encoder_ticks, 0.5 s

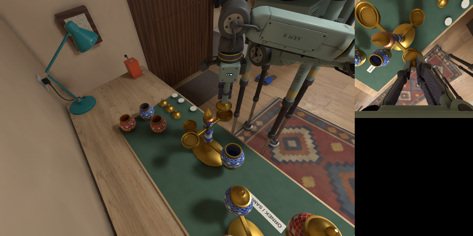R joints -75 108 60 119 59 105 -6, 572 59 269, 1 0 -100, -74 -68 0, 12. Torso joints 612. Base. Camera 926 312 664, -34 -57 -75, -76 63 -14
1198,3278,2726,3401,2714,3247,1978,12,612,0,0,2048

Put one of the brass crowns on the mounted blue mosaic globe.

1193,3277,2807,3207,2809,3270,2200,8,612,0,0,2048
